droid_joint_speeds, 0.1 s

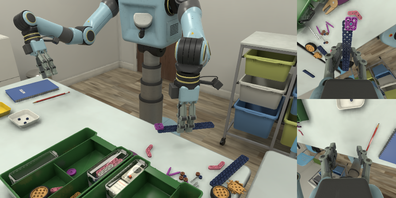R joints 61 -9 59 21 -111 16, 640 -58 139, 1 42 -91, 0 -91 -42, 60. L joints 58 35 54 22 -110 -62, 571 556 109, 1 -1 -100, -65 -76 0, 25. Torso joints 348. Camera 1094 833 503, -70 -55 -46, -62 78 1

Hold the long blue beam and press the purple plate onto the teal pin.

[0.00, 0.00, 0.01, 0.00, -0.01, 0.00, 0.43, -0.02, 0.18, -0.12, 0.10, 0.09, -0.15, 1.00, 0.000]
